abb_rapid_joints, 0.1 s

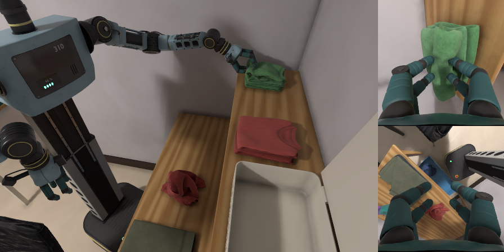R joints 63 80 -80 144 -104 83 91, 287 -233 359, -5 3 -100, -89 44 5, 33, tips 18 -24 131, 19 25 131, -19 24 131, -19 -24 131. L joints 15 60 0 81 49 -44 11, 612 587 451, 82 22 -53, -51 -14 -85, 23, tips 19 20 131, 19 -20 131, -19 -20 131, -19 20 131. Torso joints 943. Base. Camera 828 -333 921, -39 63 -67, 87 49 -5
T_ROB_R: MoveAbsJ [62.9,79.6,-80.3,143.9,-103.6,83.5,90.8], vmax, fine, tool0;
T_ROB_R: g_MoveTo 32.7;
T_ROB_R: Set_thumb [18.4,-24.4,130.9];
T_ROB_R: Set_index [18.6,24.6,131.0];
T_ROB_R: Set_middle [-18.6,24.5,131.1];
T_ROB_R: Set_ring [-18.6,-23.9,130.8];
T_ROB_L: MoveAbsJ [15.5,60.0,-0.1,81.4,48.6,-43.7,11.2], vmax, fine, tool0;
T_ROB_L: g_MoveTo 23.2;
T_ROB_L: Set_thumb [18.7,19.6,131.2];
T_ROB_L: Set_index [18.6,-19.9,130.7];
T_ROB_L: Set_middle [-18.6,-20.1,130.8];
T_ROB_L: Set_ring [-18.6,19.5,130.7];
Set_torso [942.8];
Set_base [0.0,0.0,0.0];

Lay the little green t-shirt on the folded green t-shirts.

T_ROB_R: g_MoveTo 32.6;
T_ROB_R: Set_index [18.6,24.6,131.1];
T_ROB_R: Set_middle [-18.6,24.9,131.0];
T_ROB_R: Set_ring [-18.6,-23.8,130.8];
T_ROB_L: MoveAbsJ [16.5,61.6,-0.9,81.9,51.0,-48.9,11.1], vmax, fine, tool0;
T_ROB_L: g_MoveTo 8.2;
T_ROB_L: Set_thumb [18.7,11.6,129.2];
T_ROB_L: Set_index [18.6,-8.9,127.7];
T_ROB_L: Set_middle [-18.6,-9.1,127.8];
T_ROB_L: Set_ring [-18.6,8.5,127.6];
Set_base [0.0,-0.2,0.0];
